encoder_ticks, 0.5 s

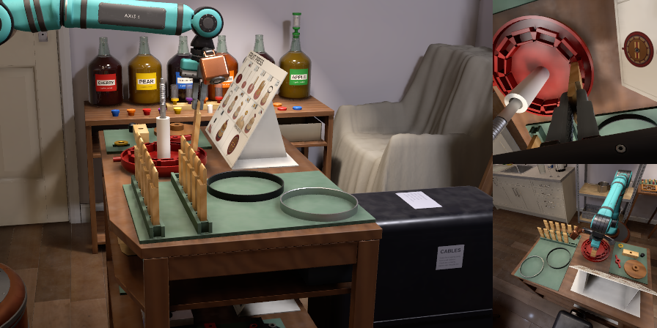R joints 14 17 79 -4 91 86, 774 -196 167, -13 -4 -99, 98 -18 -12, 7. Camera 155 -1996 594, 37 88 -30, 92 -39 1
2209,2236,2943,2004,3088,3026,7

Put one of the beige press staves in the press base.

2222,2206,2990,2031,3021,3016,0
